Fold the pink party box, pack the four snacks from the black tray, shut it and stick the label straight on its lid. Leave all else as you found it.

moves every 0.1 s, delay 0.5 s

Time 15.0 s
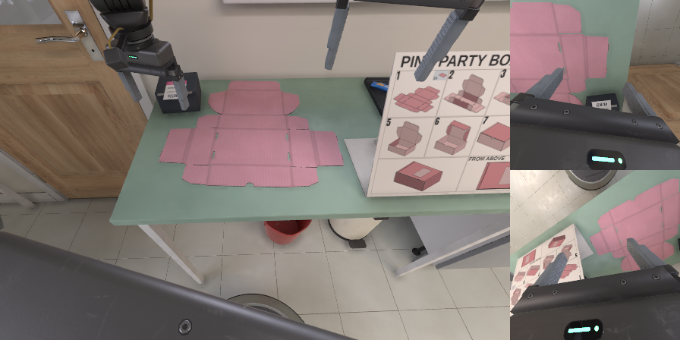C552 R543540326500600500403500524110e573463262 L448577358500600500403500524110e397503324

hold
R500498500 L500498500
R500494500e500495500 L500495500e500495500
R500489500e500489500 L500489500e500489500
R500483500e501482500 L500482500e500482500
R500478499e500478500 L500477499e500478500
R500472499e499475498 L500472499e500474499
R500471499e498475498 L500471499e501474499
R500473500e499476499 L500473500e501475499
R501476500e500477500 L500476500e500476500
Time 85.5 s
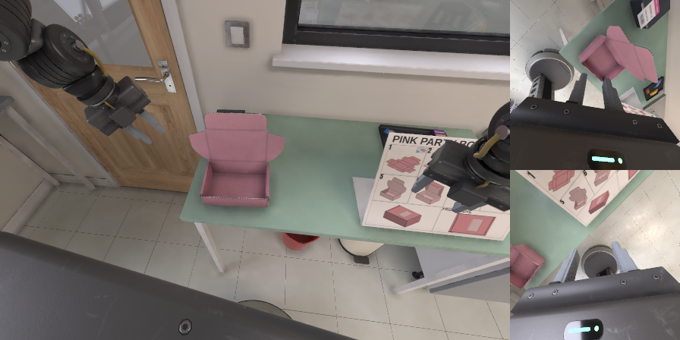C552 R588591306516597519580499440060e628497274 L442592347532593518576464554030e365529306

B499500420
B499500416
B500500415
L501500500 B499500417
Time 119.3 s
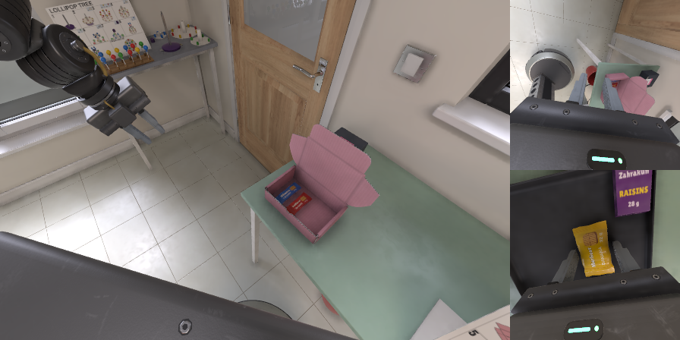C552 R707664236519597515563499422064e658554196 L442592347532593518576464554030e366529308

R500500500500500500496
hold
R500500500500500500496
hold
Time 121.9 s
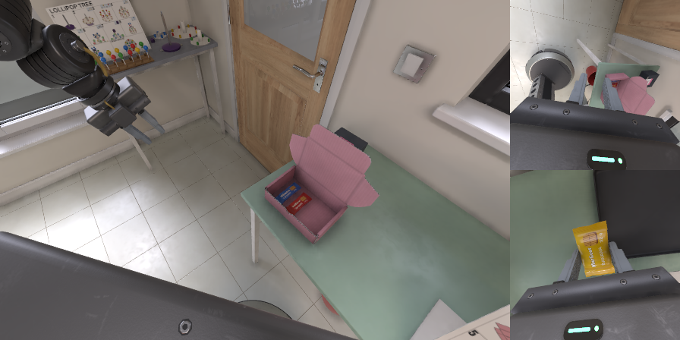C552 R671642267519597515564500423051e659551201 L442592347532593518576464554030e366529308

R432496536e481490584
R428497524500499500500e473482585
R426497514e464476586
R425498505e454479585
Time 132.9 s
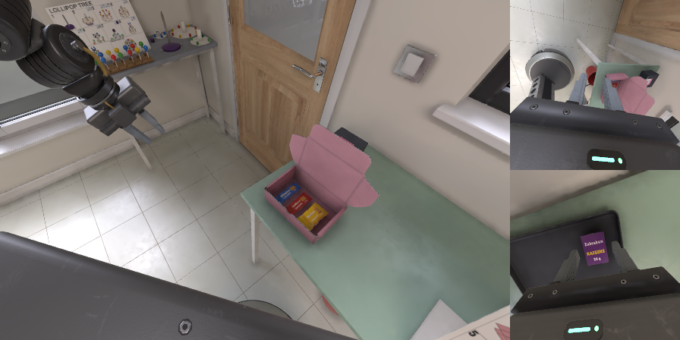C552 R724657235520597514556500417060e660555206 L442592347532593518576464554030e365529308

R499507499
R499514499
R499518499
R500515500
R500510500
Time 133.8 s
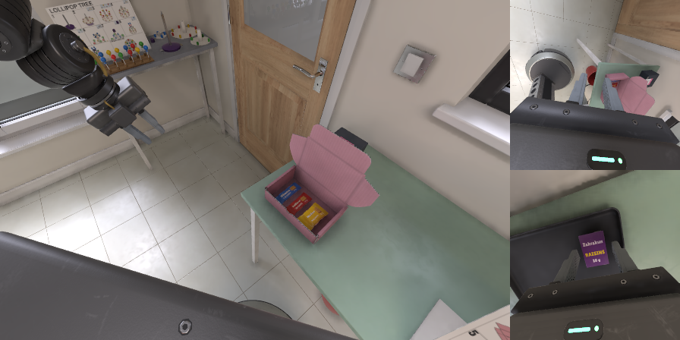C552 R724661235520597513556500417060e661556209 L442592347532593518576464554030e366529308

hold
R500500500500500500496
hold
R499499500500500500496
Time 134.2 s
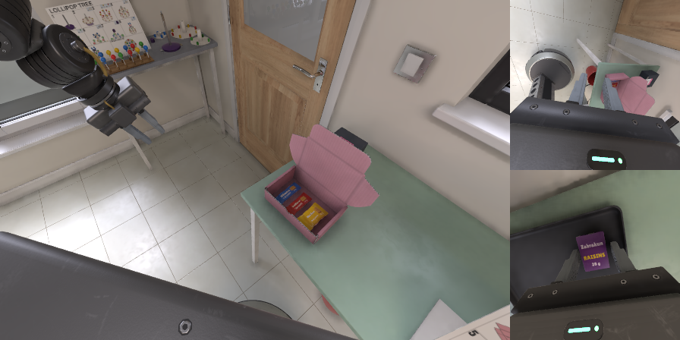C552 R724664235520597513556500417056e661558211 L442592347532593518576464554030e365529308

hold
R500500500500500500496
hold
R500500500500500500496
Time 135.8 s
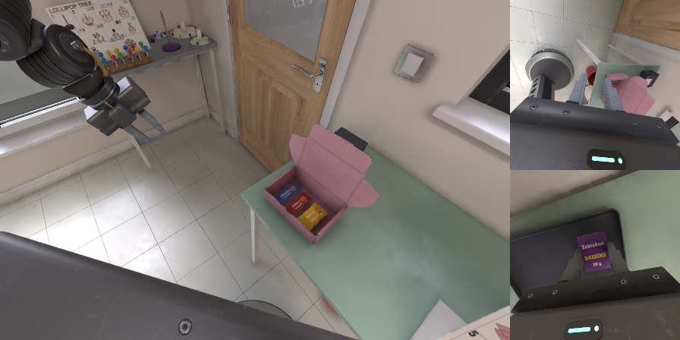C552 R723658235520597513556500417043e660555207 L442592347532593518576464554030e365529308

R437497551500498501500
R436497550
R436496549500498500500
R436495550
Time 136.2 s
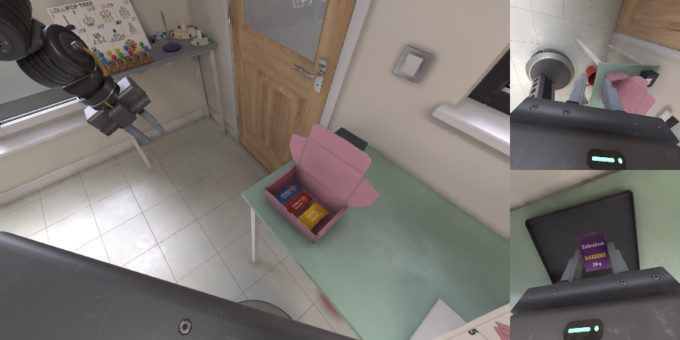C552 R710644240520597514557500418043e657550192 L442592347532593518576464554030e366529309

R438496550500498501500
R438496550500498501500
R438496549e507503564
R438496548500498500500e502501571
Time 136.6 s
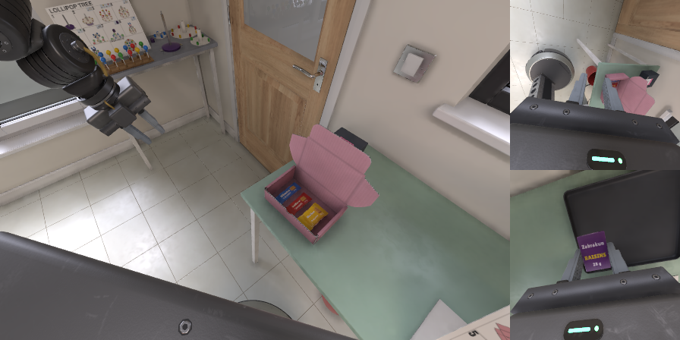C552 R683642260520597514559500419043e658550194 L442592347532593518576464554030e365529308

R437495547e497499577
R433496544500498501500e492494580
R429496537500498501500e484483586
R427497527e474472589 Le500501500
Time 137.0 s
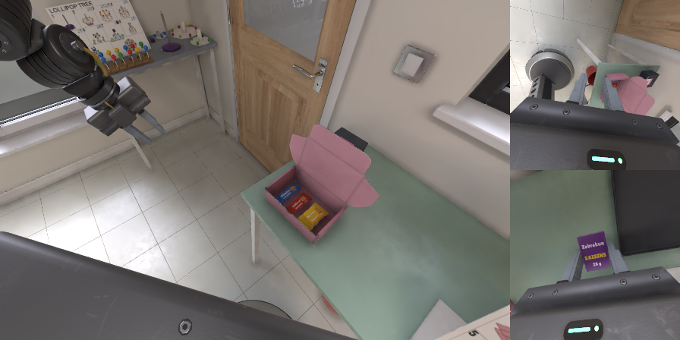C552 R663640276519597515561500420043e661552210 L442592347532593518576464554030e366529308

R424497514500498500500e464474589
R422497505500498500500e453476588
R420498500499498500500e442479588
R420498500499498501500e426479587
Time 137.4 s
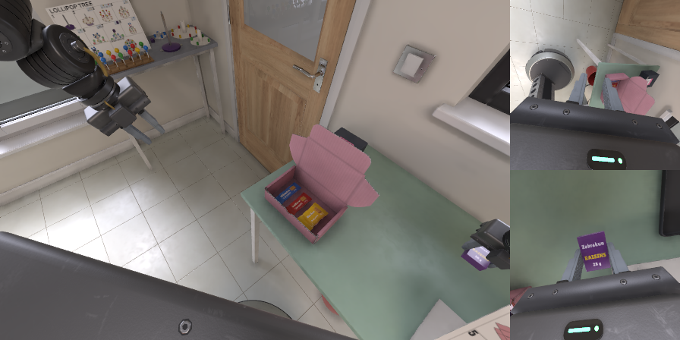C552 R636639295519597516563500422043e660552238 L442592347532593518576464554030e365530308

R422498505499498501500e414480579
R423499513
R428500526500499500500
R434501538
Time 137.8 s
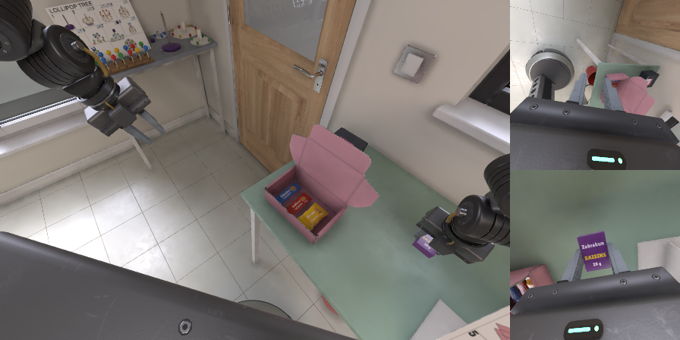C552 R611638300519597516565500424043e648542271 L442592347532593518576464554030e366530308

R440501548
R444501554e449501519
R445501557e450501515
R447504557
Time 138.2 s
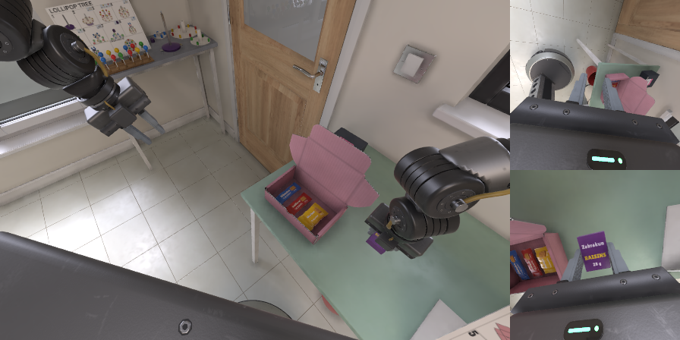C552 R582637302518597516566500425043e618535301 L442592347532593518576464554030e366530308

R453518552
R465534544
R481548528
R494550515
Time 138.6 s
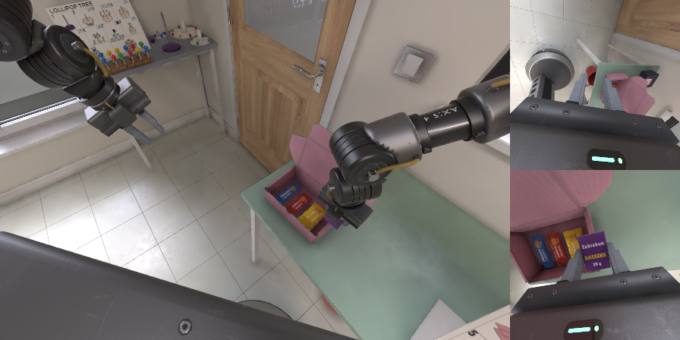C552 R556638321518597516567499425043e594536312 L442592347532593518576464554030e365530308

R501539504
R503525500
R502512499
R501506500500500500515
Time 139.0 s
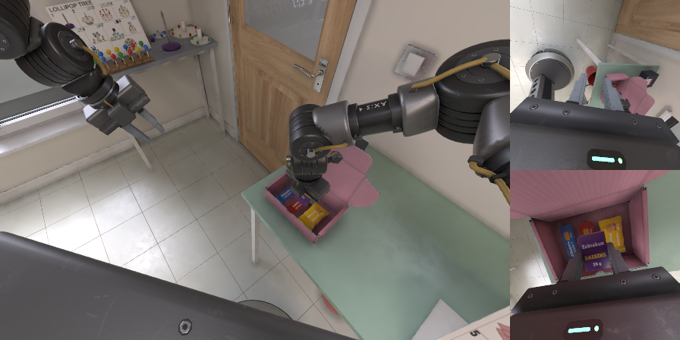C552 R541643337518597515566499425043e577542316 L442591347532593518576464554030e366529308

R501503500500500500509
hold
hold
hold
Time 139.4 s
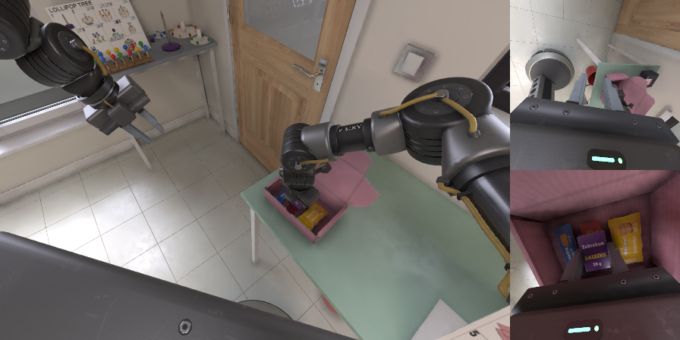C552 R538659341518597516567500425043e572554316 L442591347532593518576464554030e365529308

hold
hold
R500498500e501500500 L500498500e500496500
R500492500e501494500 L500492500e500490500
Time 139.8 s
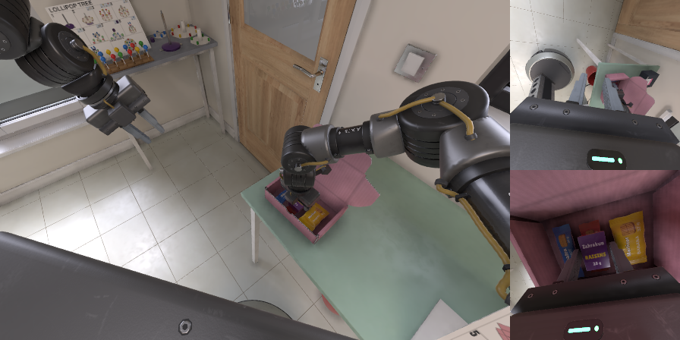C552 R539660341518597516567500425052e572555316 L442592347532593518576464554030e366529308

R500484500e501485500 L501483500e500482500
R501475500e501477500 L501475499e500478500
R500472499e501474500 L500472499e500476500
R500471499e501472500 L500471499e500474500
R500474499e500474500 L500474500e500474500
R500475500e500475500 L500474500e500474500
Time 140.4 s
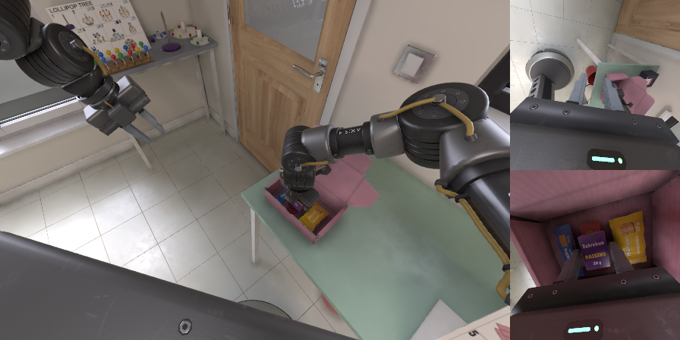C552 R538660341518597516567500425052e573556316 L442592347532593518576464554030e366529308

R500476500e500476500 L500475500e500475500
R500478500e499477500 L500478500e500476500
R500485500e499483500 L501486499e500481501
hold
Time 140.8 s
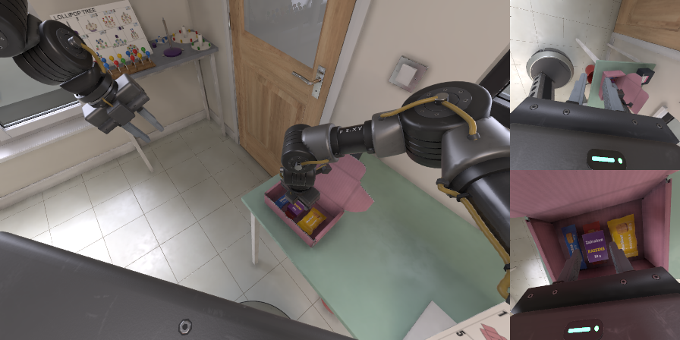C552 R538659341518597516567500425052e573556316 L442591347532593518576464554030e366529308

L500499500
hold
hold
hold
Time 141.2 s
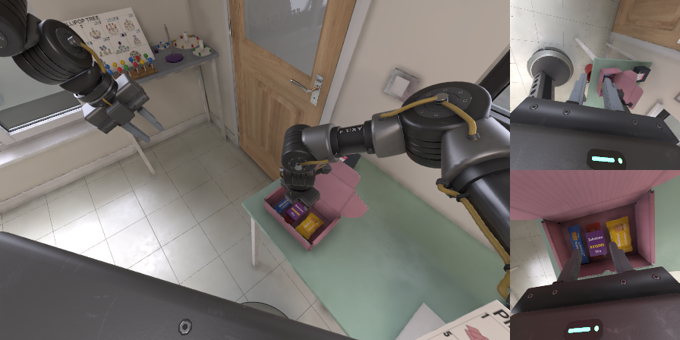C552 R538659341518597516567500425052e573556316 L442591347532593518576464554030e366529308

R499475494499504504503 L511510503491494495505
R499452490498508510496 L521522507481487490503
R505442490496515518500 L528532510475483487500
R512451491493520524490 L530533511474482486504
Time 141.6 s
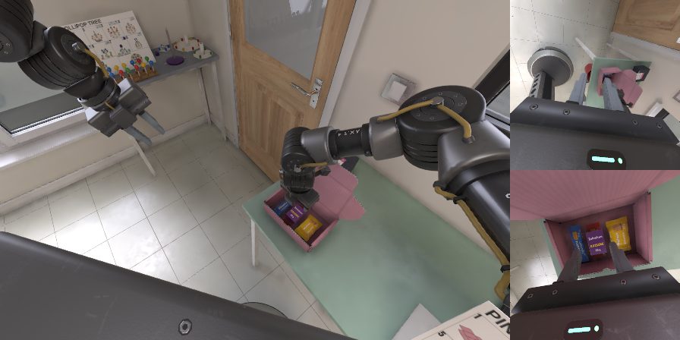C552 R538661341518597516567500425052e572557316 L442593347532593518576464554030e366530308

R518459492492524527500 L531532511474482486500
R518461492492524528497e581493469 L530531511474482486503
R518461491492524528500e577499463 L529531510474482486500
R516461491492524528497e573503459 L527532510475482485500
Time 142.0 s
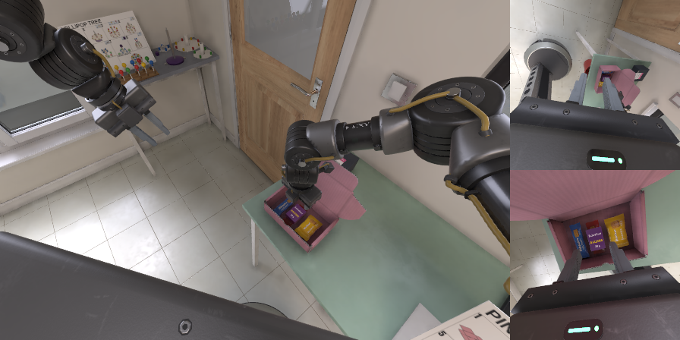C552 R538653340514598515563503423055e577552316 L446596348536593510570466563030e368531311

R516461492492525528500e567509454 L527532510475482485500
R517461492492525529497e563510449 L526531510476482486500
R518461492493525529500e559515446 L519521506483488491505
R517463493493523527500e548515447 L510508503492494495500
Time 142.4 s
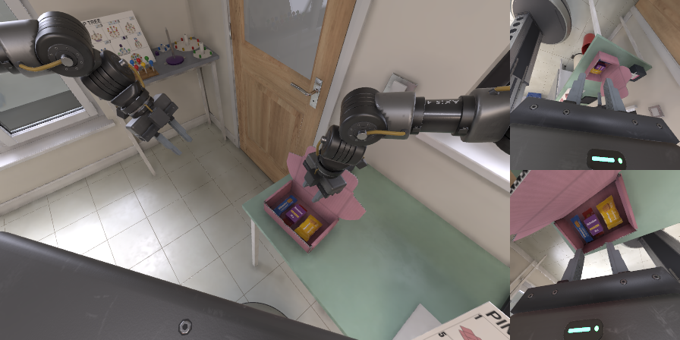C552 R543636336485599506537511408042e605545308 L456608352552585490548481586034e373538318

R512475494495515519500 L503501500499498498497
R505488496 L500499499
L498499500500500500500
hold
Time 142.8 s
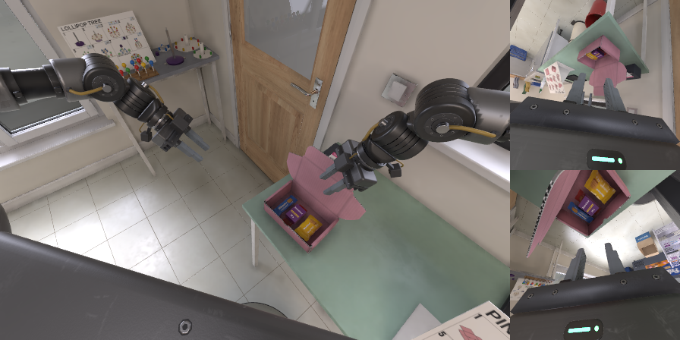C552 R549622333454588507503509400036e630547293 L467620356570568479525504597034e378550324

R499501502500501500500
hold
hold
hold
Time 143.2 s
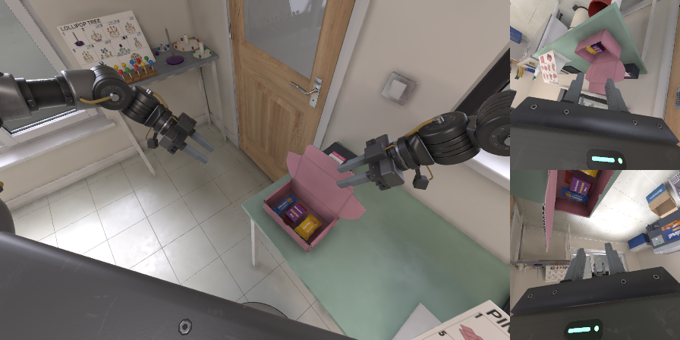C552 R554611332435575513480500402036e642550279 L469621357574564479520509597037e377553325

hold
hold
hold
hold
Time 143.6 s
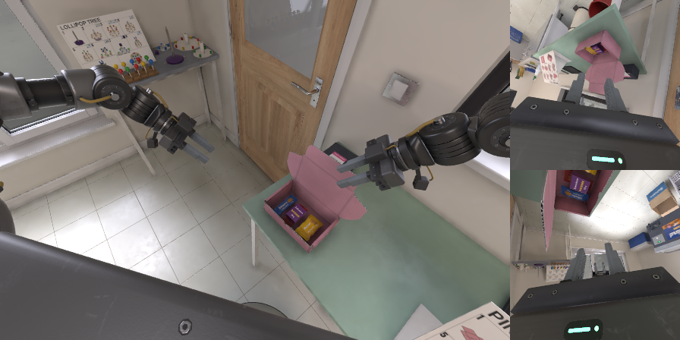C552 R554611331435575514480500402036e644550278 L469622357574564478521510597036e379553324

L501500500
hold
L500501501
hold
